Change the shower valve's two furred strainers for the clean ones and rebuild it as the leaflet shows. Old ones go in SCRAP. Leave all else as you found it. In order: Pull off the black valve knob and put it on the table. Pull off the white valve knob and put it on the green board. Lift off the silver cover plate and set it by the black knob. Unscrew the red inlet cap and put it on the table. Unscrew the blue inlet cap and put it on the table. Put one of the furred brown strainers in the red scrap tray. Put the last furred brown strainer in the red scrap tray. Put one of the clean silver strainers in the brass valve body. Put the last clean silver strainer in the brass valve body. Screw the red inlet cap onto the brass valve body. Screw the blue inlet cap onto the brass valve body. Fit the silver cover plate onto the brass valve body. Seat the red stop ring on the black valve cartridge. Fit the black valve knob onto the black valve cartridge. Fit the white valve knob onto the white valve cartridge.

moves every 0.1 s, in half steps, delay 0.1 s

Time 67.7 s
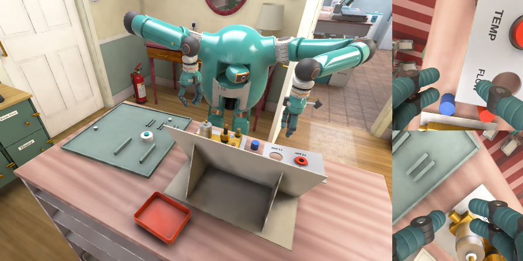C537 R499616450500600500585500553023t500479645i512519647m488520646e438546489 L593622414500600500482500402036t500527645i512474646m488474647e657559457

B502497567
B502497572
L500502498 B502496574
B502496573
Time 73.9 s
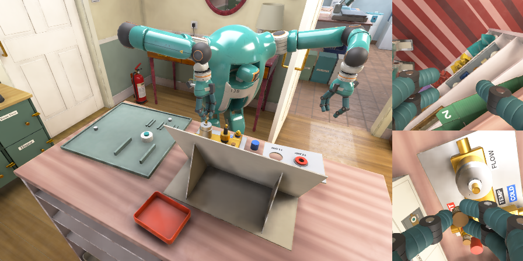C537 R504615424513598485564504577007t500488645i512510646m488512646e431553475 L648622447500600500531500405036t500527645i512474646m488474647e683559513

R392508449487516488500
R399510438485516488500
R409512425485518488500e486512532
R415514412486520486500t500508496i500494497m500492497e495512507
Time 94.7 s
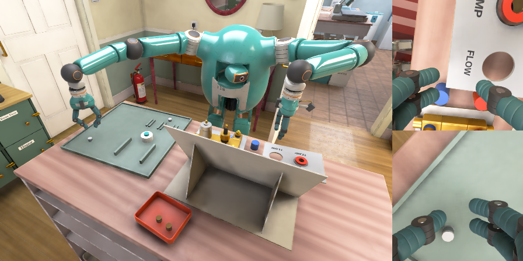C537 R384638440500600500591500541023t500480645i512519647m488519647e428575500 L580623410500600500472500404036t500527645i512474646m488474647e647559444

R504502482500510500500e555524439
R503500494e528510471
hold
hold
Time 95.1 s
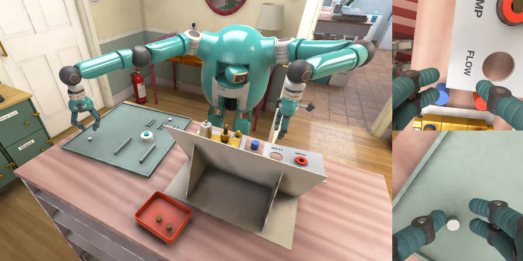C537 R385638436500600500594500534023t500480645i512519647m488519647e438580488 L580623410500600500472500404036t500527645i512474646m488474647e647559444

hold
hold
hold
hold
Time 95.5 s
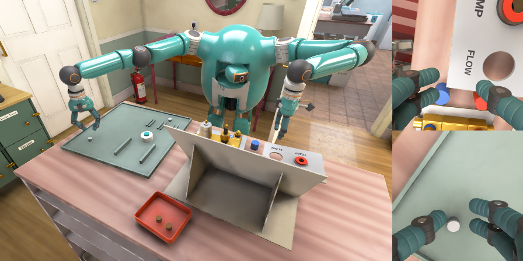C537 R385638436500600500594500534023t500480645i512519647m488519647e438580488 L580623410500600500472500404036t500527645i512474646m488474647e647559444

R500500500 B505498504
B513495512
B518494517
B514495512
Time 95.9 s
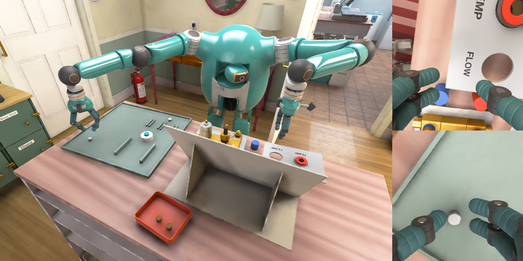C537 R385638432500600499593500536023t500480645i512520647m488519647e438580485 L581622409500600500473500404036t500527645i512474646m488474647e647559443

hold
hold
hold
hold
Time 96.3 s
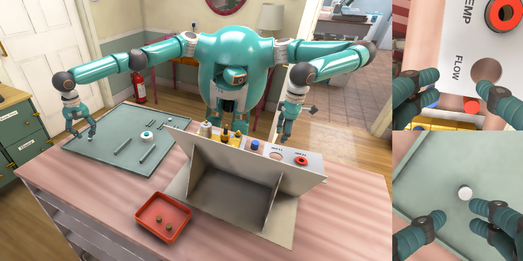C537 R385638425500600500593500538023t500480645i512519647m488519647e437580479 L581622406500600500475500403036t500527645i512474646m488474647e646559442

hold
hold
hold
hold
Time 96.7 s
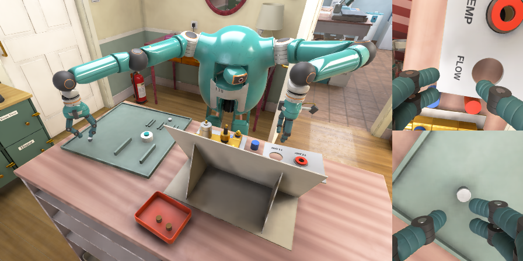C537 R385638425500600500593500538023t500480645i512519647m488519647e437580479 L581623406500600500475500403036t500527645i512474646m488474647e646559442

hold
R498502500e493498505
R497510506e463492535
R498518512e449490552
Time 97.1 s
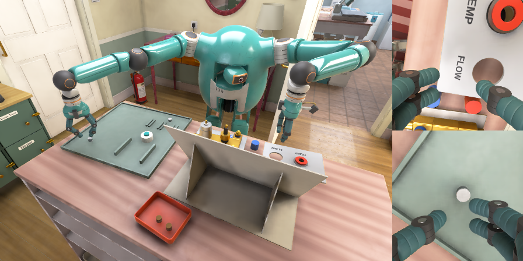C537 R385638425500600500593500538023t500480645i512519647m488519647e436579480 L581623406500600500475500403036t500527645i512474646m488474647e646559442

R500522516e460498543
R500526512
R499526508
R499526504
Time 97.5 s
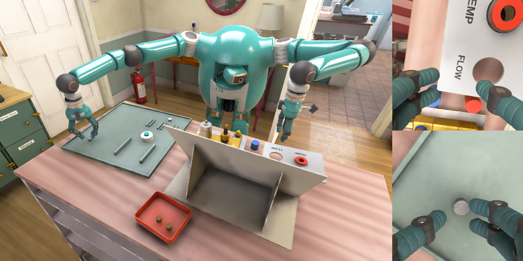C537 R385643428500600500593500538023t500480645i512519647m488519647e428579488 L581622406500600500475500403036t500527645i512474646m488474647e646559442

R500516500
hold
hold
Rt500503500i500496500m500496500
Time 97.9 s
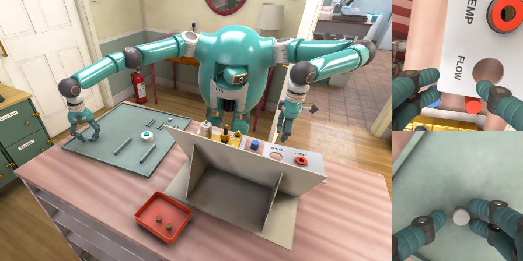C537 R385647428500600500593500538023t500480645i512519647m488519647e428581489 L581622406500600500475500403036t500527645i512474646m488474647e646559442

Rt500505500i500494500m500494500
Rt500505500
Rt500505500i500494500m500494500
Rt500505500i500494500m500494500
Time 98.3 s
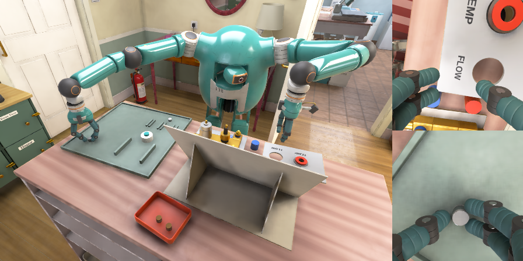C537 R385647428500600500593500538012t500485645i512514647m488514647e428581489 L581622406500600500475500403036t500527645i512474646m488474647e646559442

Rt500505500i500494500m500494500
Rt500502499i500498499m500498499
Rt500506497i500496497m500495497
Rt500511495i500493496m500492496
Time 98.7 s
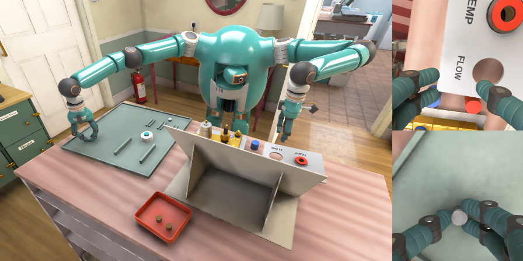C537 R385647428500600500593500538009t500486646i512512647m488512647e428581489 L581622406500600500475500403036t500527645i512474646m488474647e646559442

Rt500512494i500491496m500491496
Rt500512495
hold
Rt500510496m500491496
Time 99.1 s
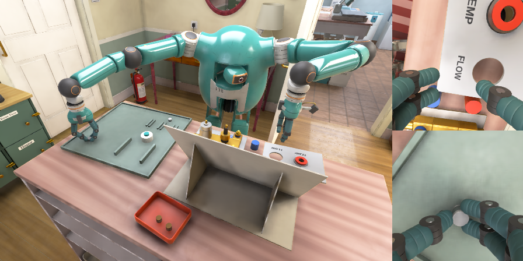C537 R385647428500600500593500538006t500488645i512511646m488511647e428581489 L581622406500600500475500403036t500527645i512474646m488474647e646559442

hold
hold
R502480500
R508462499
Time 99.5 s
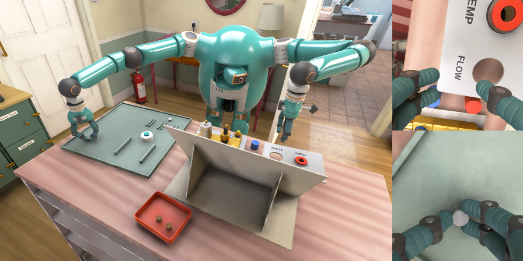C537 R385647428500600500593500538006t500488645i512511646m488511646e428581489 L581622406500600500475500403036t500527645i512474646m488474647e646559442

R535464495
R566476493
R590482490
R609484486e487470524
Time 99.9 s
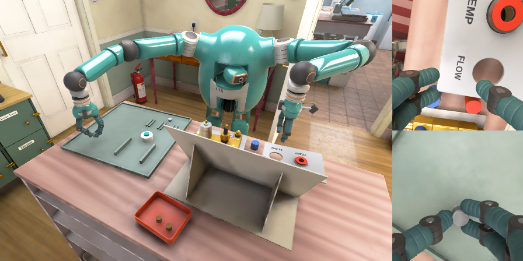C537 R395639427500600500593500538006t500488645i512511646m488511646e423575495 L581622406500600500475500403036t500527645i512474646m488474647e646559442

R621486484e497472510
R623486484e502482498
R621486484e510484489
R621488486
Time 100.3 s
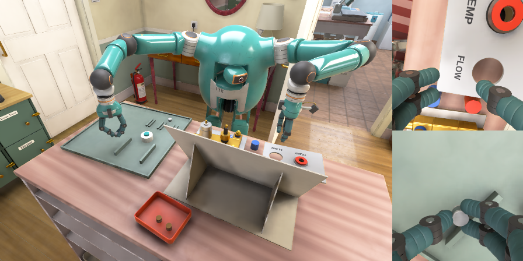C537 R424636423500600500593500538006t500488645i512511646m488511646e423569497 L581623406500600500475500403036t500527645i512474646m488474647e646559442

R621482484
R619488485
R619486483e529490462
R621486484e536488456
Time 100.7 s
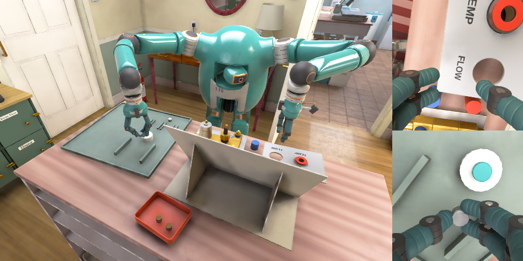C537 R447633420500600500593500538006t500488645i512511646m488511646e426568492 L581623406500600500475500403036t500527645i512474646m488474647e646559442

R619486485e540492455
R619484483e547494452
R619486483e555496449
R621486486e561496448
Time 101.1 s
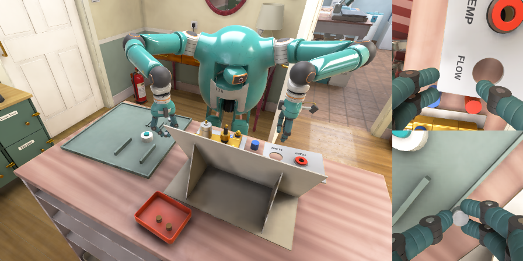C537 R474630416500600500593500538006t500488645i512511646m488511646e435565482 L581622406500600500475500403036t500527645i512474646m488474647e646559442

R619484483e567494450
R619490485e573496451
R619484483e579494454
R621486486e586496457
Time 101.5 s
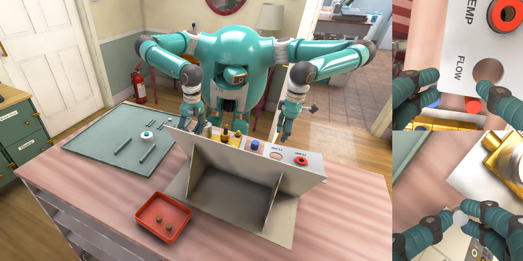C537 R500627413500600500593500538006t500488645i512511646m488511646e450564471 L581622406500600500475500403036t500527645i512474646m488474647e646559442

R621486486e592496462
R619484483e599494467
R609490486
R594488488498500500500
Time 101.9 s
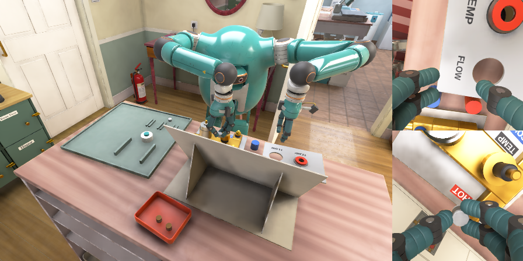C537 R529624409500600501593500538006t500488645i512511646m488511646e475563460 L581623406500600500475500403036t500527645i512474646m488474647e646559442

R564500492
R529514496
R508514499
hold
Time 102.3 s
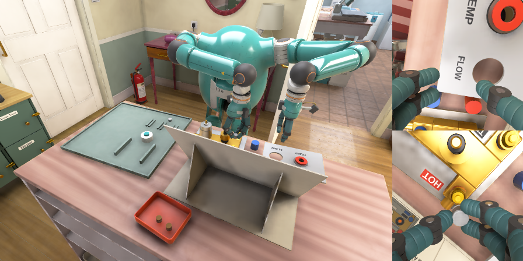C537 R538625408500600500593500538006t500488645i512511646m488511646e484565459 L581622406500600500475500403036t500527645i512474646m488474647e646559442

hold
R498514500
R498528500
R498534500
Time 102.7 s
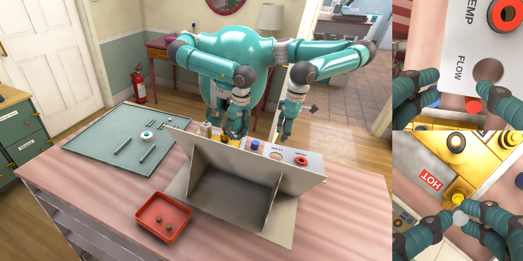C537 R538628408500600500593500538006t500488645i512511646m488511646e483567459 L581622406500600500475500403036t500527645i512474646m488474647e646559442

R498532500
R500526500
R500518500
R500512500
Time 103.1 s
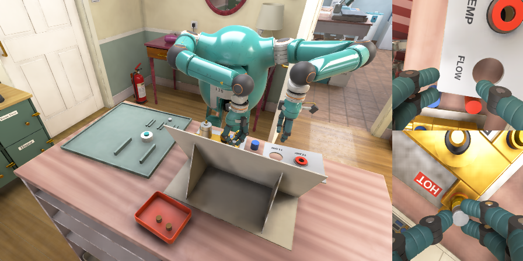C537 R538633408500600500593500538006t500488645i512511646m488511646e483570458 L581622406500600500475500403036t500527645i512474646m488474647e646559442

R500512500t500508497i500493498m500494498
R500508500t500503499i500498499m500498499
Rt500499500i500501500m500501500
Rt500498500i500502500m500502500
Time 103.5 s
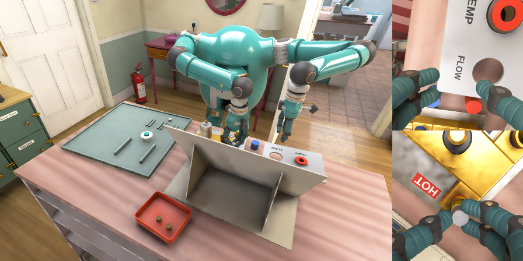C537 R538635408500600500593500538007t500487645i512512646m488511646e483571458 L581622406500600500475500403036t500527645i512474646m488474647e646559442

Rt500497500i500503500m500503500
Rt500496500i500504500m500504500
Rt500494500i500507500m500507500
Ri500505500
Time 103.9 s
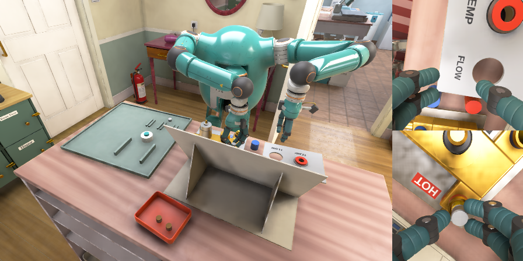C537 R538635408500600500593500538017t500482645i512516646m488516646e483571458 L581622406500600500475500403036t500527645i512474646m488474647e646559442

Rt500497500m500504500
hold
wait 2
R500480500e502482502
R496458503
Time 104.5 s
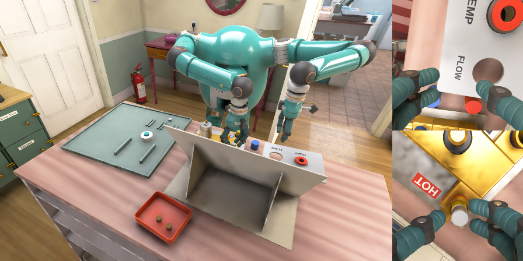C537 R538635408500600500593500538023t500479645i512519647m488520647e483570459 L581622406500600500475500403036t500527645i512474646m488474647e646559442

R482436514500504500500
R468428528500508500500
R457412535500510500500
R452404540502510500500e444440525
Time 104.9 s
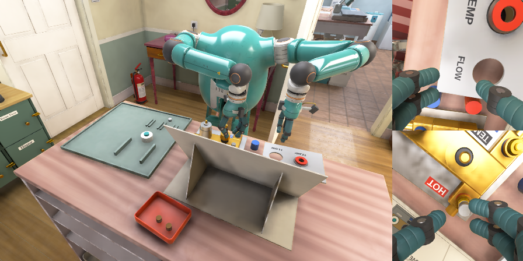C537 R534623411500600500594500535023t500479645i512519647m488520647e478563460 L581623406500600500475500403036t500527645i512474646m488474647e646559442

R450402544502510500500e445436531
R450406546502512500500
R445416547500512500500
R439434552502512500500
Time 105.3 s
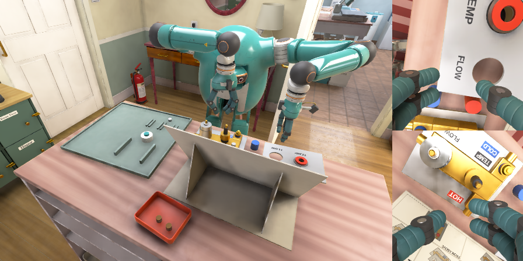C537 R523602420500600500596500527023t500479645i512519647m488520647e465550467 L581622406500600500475500403036t500527645i512474646m488474647e646559442

R430450557502514500500
R425468563502516500500e424480555
R420488568502518500500e419486564
R418504572500518500500
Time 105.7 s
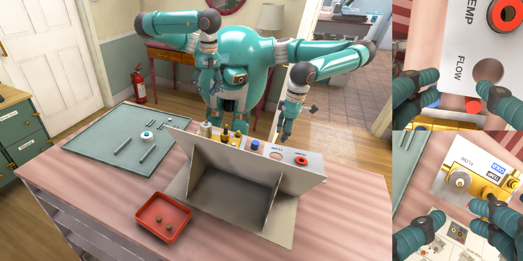C537 R509590433500600500599500517023t500479645i512519647m488520647e449544478 L581623406500600500475500403036t500527645i512474646m488474647e646559442

R420522570500518500500
R425540565502516500500
R434558556502514500500
R441572551502514500500
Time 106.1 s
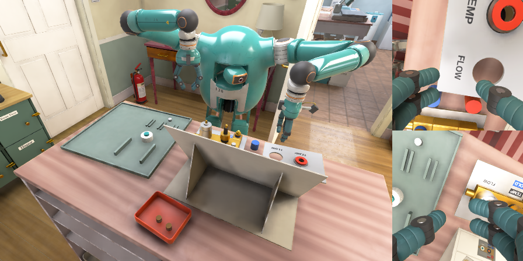C537 R491595449501600499600499504023t500479645i512519647m488520647e432546493 L581622406500600500475500403036t500527645i512474646m488474647e647559442

R447584547502512500500e456524559
R450594544500510500500
R452598540500510500500
R454598540502510500500
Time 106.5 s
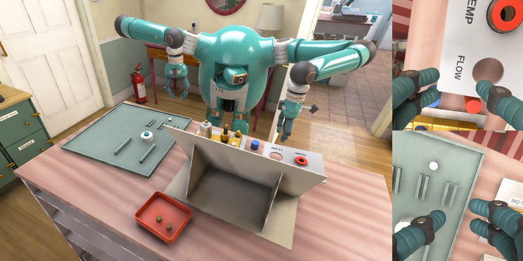C537 R479613459501600500600499494023t500479645i512519647m488520647e421552507 L581622406500600500475500403036t500527645i512474646m488474647e646559442

R459586537500508500500
R466572530500508502500
R479554519
R491536507500502500500
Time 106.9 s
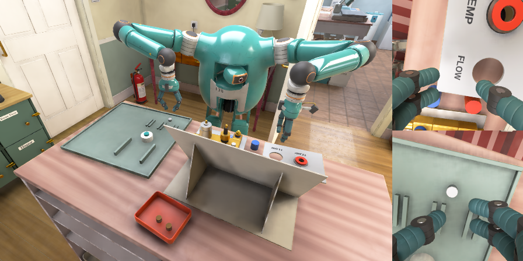C537 R470633468500600500599500487023t500479645i512519647m488520647e415560517 L581622406500600500475500403036t500527645i512474646m488474647e646559442

R498518502
hold
R500500500
hold
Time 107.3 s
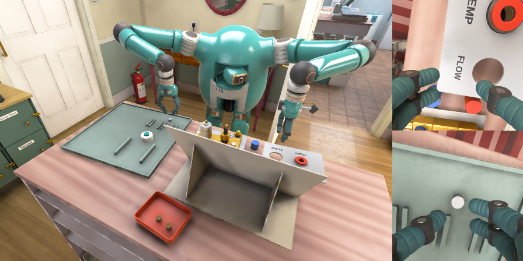C537 R469637468500600500599500486023t500479645i512519647m488520647e415561517 L581622406500600500475500403036t500527645i512474646m488474647e646559442

R500502498
R500514500
R498528502
R497534504
R498534502
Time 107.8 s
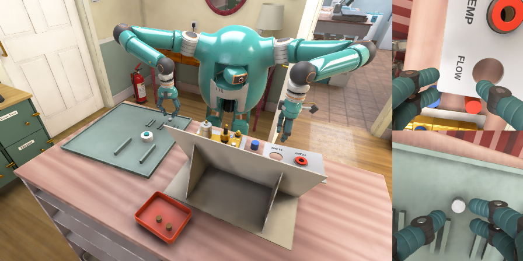C537 R469641468500600500599500486023t500479645i512519647m488520647e415563516 L581622406500600500475500403036t500527645i512474646m488474647e646559442

R500528502
R500520500
R500510500
hold
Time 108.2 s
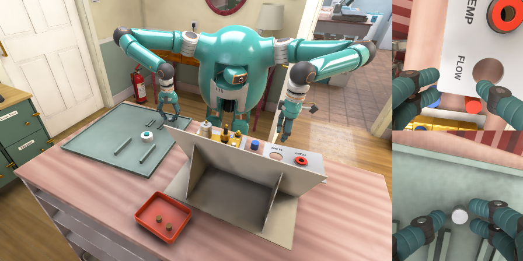C537 R469647468500600500599500486023t500479645i512519647m488520647e415566515 L581622406500600500475500403036t500527645i512474646m488474647e646559442

hold
Rt500504500i500496500m500496500
Rt500505500i500495500m500495500
hold
Rt500505500i500495500m500495500
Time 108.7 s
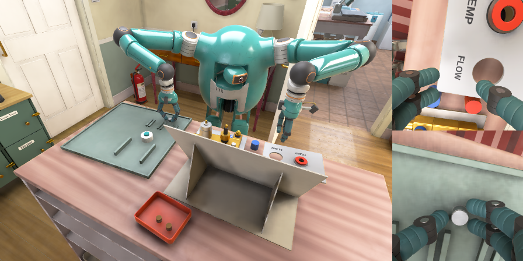C537 R469647468500600500599500486016t500483645i512516647m488517647e415566515 L581622406500600500475500403036t500527645i512474646m488474647e646559442

Rt500505500i500495500m500495500
Ri500495500m500495500
Rt500499500i500495500m500499500
Rt500503499i500498499m500497499
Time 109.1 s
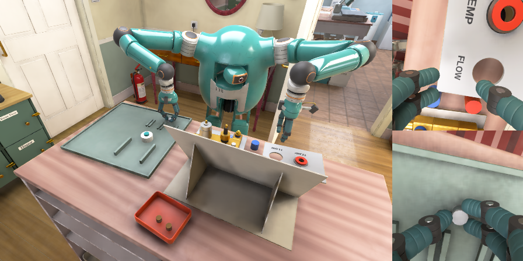C537 R469647468500600500599500486009t500486646i512512647m488513647e415566515 L581622406500600500475500403036t500527645i512474646m488474647e646559442

Rt500508496i500496497m500494497
Rt500514494i500493496m500492496
Rm500492497
Rt500511496m500492497
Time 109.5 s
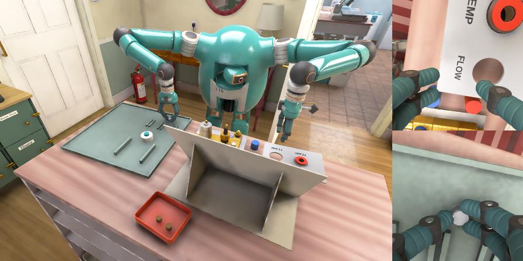C537 R469647468500600500599500486006t500488645i512511646m488512646e415566515 L581622406500600500475500403036t500527645i512474646m488474647e646559442

Rm500491496
Rt500509496
hold
R500498500
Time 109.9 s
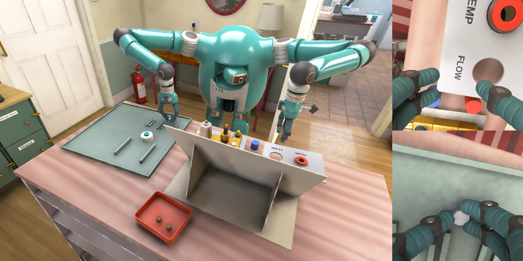C537 R469647468500600500599500486006t500488645i512511646m488512646e415566515 L581622406500600500475500403036t500527645i512474646m488474647e646559442

R500480500e501482504
R506462497
R535462482
R566470470
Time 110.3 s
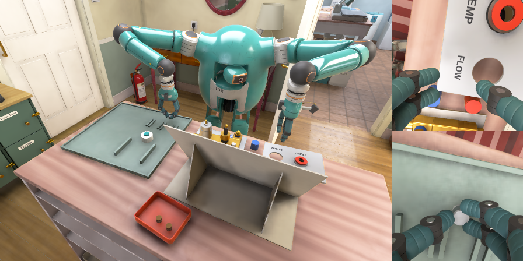C537 R470641468500600500599500486006t500488645i512511646m488512646e415563516 L581622406500600500475500403036t500527645i512474646m488474647e646559442

R590472457
R605472451
R610474450e571496392
R610474450e582488400
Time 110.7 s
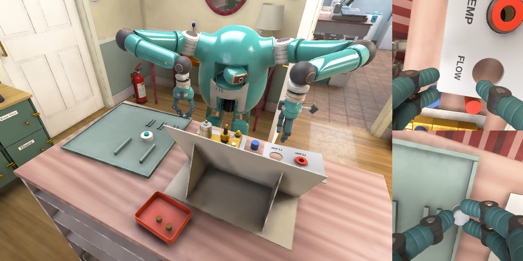C537 R490635458500600500599500486006t500488645i512511646m488512646e424563497 L581622406500600500475500403036t500527645i512474646m488474647e646559442

R607474452
R609474452
R609476452
R608474450
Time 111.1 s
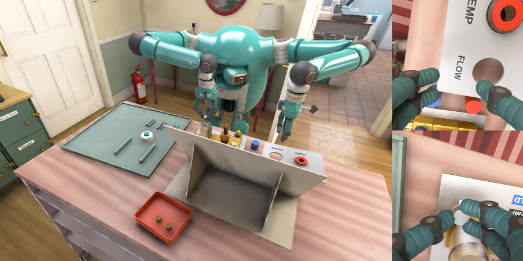C537 R517629446500600501599500486006t500488645i512511646m488512646e448562472 L581622406500600500475500403036t500527645i512474646m488474647e646559442

R608474450e602488449
R607474452498500500500
R596476458
R579482464
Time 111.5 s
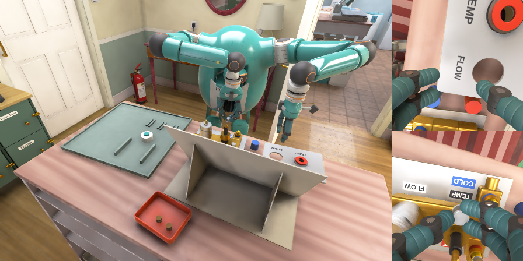C537 R538624437500600501599501486006t500488645i512511646m488512646e466560464 L581622406500600500475500403036t500527645i512474646m488474647e646559442

R550498476
R521512491
R506512497
hold
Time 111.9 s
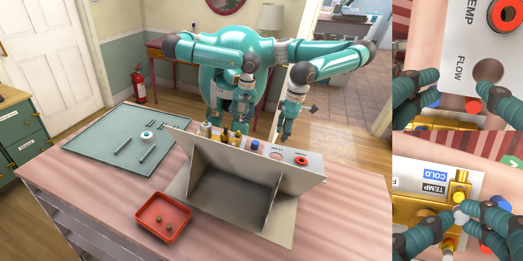C537 R547624432500600500599500487006t500488645i512511646m488512646e478561460 L581622406500600500475500403036t500527645i512474646m488474647e646559442

hold
hold
R498516502
R498532502
R498538502
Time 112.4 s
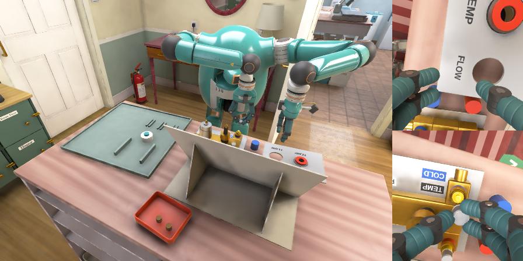C537 R547625432500600500599500486006t500488645i512511646m488512646e478562460 L581622406500600500475500403036t500527645i512474646m488474647e646559442

R500534500e500512498
R500526500
R500518500
R500514502
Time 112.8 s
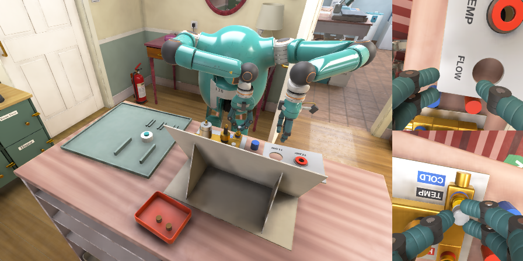C537 R547632432500600500599500486006t500488645i512511646m488512646e478565460 L581622406500600500475500403036t500527645i512474646m488474647e646559442

R500514500t500507497i500495498m500493497
R500508500t500502499i500498499m500498499
Rt500499500i500501500m500501500
Rt500498500i500502500m500502500
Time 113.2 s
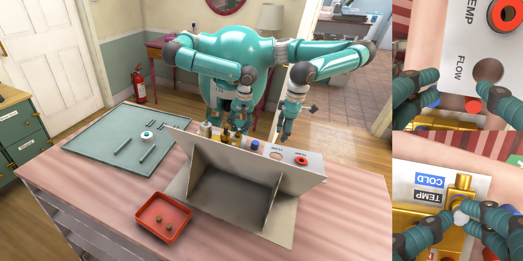C537 R547635432500600500599500486007t500488645i512511646m488513646e478567460 L581622406500600500475500403036t500527645i512474646m488474647e646559442

Rt500497500i500504500m500503500
Rt500496500i500504500m500504500
Rt500494500i500507500m500506500
Rm500504500
